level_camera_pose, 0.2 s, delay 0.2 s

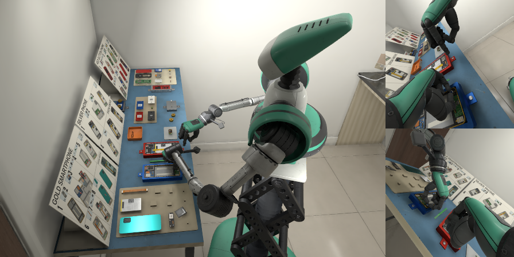R -21 1017 1181, -38 90 -22, -79 -44 -43, 0, tips 21 44 80, 17 47 124, 6 44 74, -10 40 66, -22 39 59. L -64 1073 1081, 1 100 1, 17 1 -99, 0, tips 18 -36 106, 19 -55 108, 6 -43 69, -10 -41 62, -21 -40 56. Base. Camera 1941, 1 62 79, 100 -2 0
R495754545462590478421456457000t500500500i500500500m500500500r500500500l500500500 L484768520501600501517501401000t500500500i500500500m500500500r500500500l500500500 B500500500

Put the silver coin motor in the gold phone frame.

L484768520501600501517501401004t500503500i499496500m500500501
